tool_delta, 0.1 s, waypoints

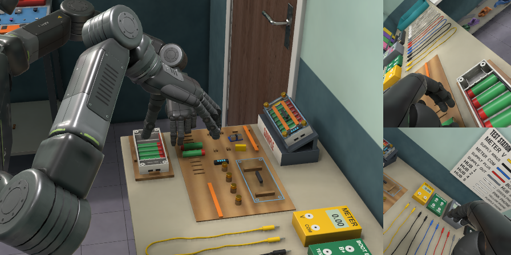R -20 498 811, 0 100 0, 98 0 19, 96, tips 15 -12 123, 21 106 124, 4 106 125, -13 107 122, -28 104 102. L -41 795 1252, 1 100 -5, -19 5 98, 23, tips 15 -28 125, 24 -65 125, 7 -66 125, -10 -40 66, -22 -39 59. Base. Camera 856, 0 52 85, 100 0 0

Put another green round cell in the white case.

R500500500500500500500 L451490524496500500499t500500499i500500500m500501500r500500498l500500500 B500500500
